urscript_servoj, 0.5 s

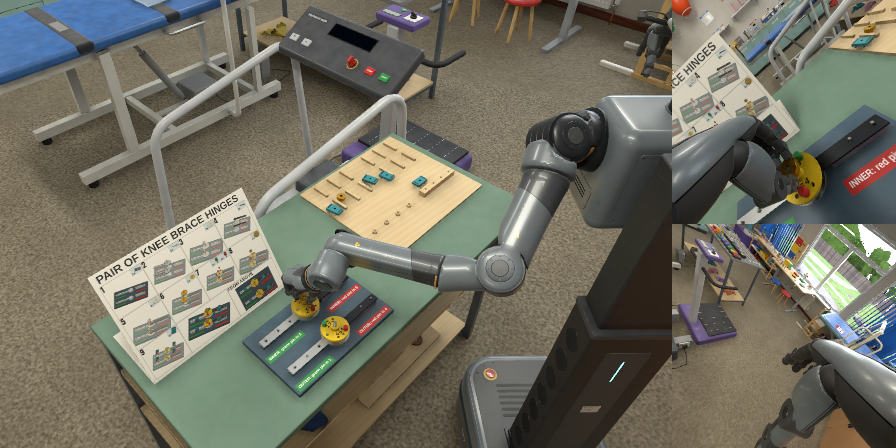R joints 86 79 -53 120 -102 99 -102, 472 -154 476, 0 -1 -100, 94 -34 0, 96, tips 17 -13 122, 29 106 123, 6 107 125, -18 107 121. L joints -48 26 57 86 70 -50 -28, 2 749 85, -1 1 -100, -71 -70 0, 18, tips 19 -29 123, 25 -66 125, 6 -61 124, -14 -43 56. Torso joints 770. Base. Camera -824 679 1142, 72 -1 -70, -1 -100 0
servoj([1.5024, 1.3769, -0.9213, 2.0993, -1.7876, 1.7312, -1.7864]) # right
rq_move(0) # right
set_thumb([0.017, -0.013, 0.122]) # right
set_index([0.029, 0.106, 0.123]) # right
set_middle([0.006, 0.107, 0.125]) # right
set_ring([-0.018, 0.107, 0.121]) # right
servoj([-0.8361, 0.4527, 0.9951, 1.5006, 1.2220, -0.8760, -0.4865]) # left
rq_move(206) # left
set_thumb([0.019, -0.029, 0.123]) # left
set_index([0.025, -0.066, 0.125]) # left
set_middle([0.006, -0.061, 0.124]) # left
set_ring([-0.014, -0.043, 0.056]) # left
set_torso([0.770])
set_base([0.000, 0.000, 0.0000])

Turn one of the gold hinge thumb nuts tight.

servoj([1.5016, 1.3765, -0.9218, 2.0978, -1.7881, 1.7302, -1.7875]) # right
servoj([-0.8280, 0.5094, 1.0083, 1.4181, 1.3856, -0.9558, -0.7442]) # left
rq_move(245) # left
set_thumb([0.019, -0.065, 0.107]) # left
set_index([0.023, -0.044, 0.116]) # left
set_middle([0.006, -0.046, 0.116]) # left
set_base([0.000, 0.000, 0.0020])
